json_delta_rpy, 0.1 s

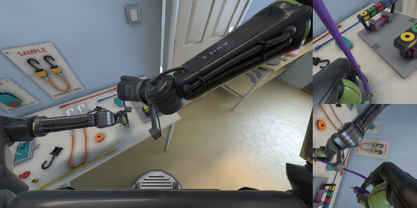R 398 86 1105, 79 -2 -61, 2 100 1, 3, tips 18 35 124, 16 60 125, 6 45 62, -10 43 56, -22 42 51. L 418 177 823, -5 -30 -95, -94 -32 15, 13, tips 14 -27 124, 15 -66 125, 7 -44 74, -10 -40 66, -21 -39 59. Base. Head 0 50. Camera 99 2 1387, 64 0 -77, 0 -100 0

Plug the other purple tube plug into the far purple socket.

{"right": {"grip": 0.00}, "left": {"position": {"x": 0.2, "y": 0.5, "z": 0.4}, "grip": 0.05}}
